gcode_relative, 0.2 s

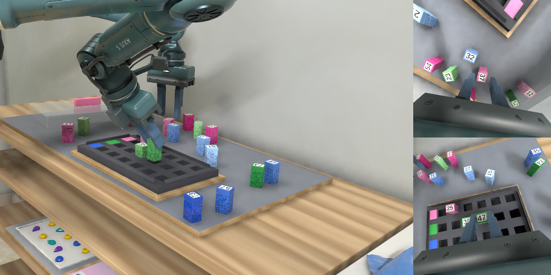R 435 22 81, 56 15 -81, 26 -97 0, 24. L 574 247 73, 0 0 -100, -60 80 0, 34. Base. Camera 83 -792 358, 48 83 -29, 87 -49 6

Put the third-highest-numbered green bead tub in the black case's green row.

T1 G91 G1 X-0.4 Y-0.2 Z-4.8 A0.0 B0.0 C0.0 S13.7
T2 G91 G1 X-0.1 Y0.3 Z-4.9
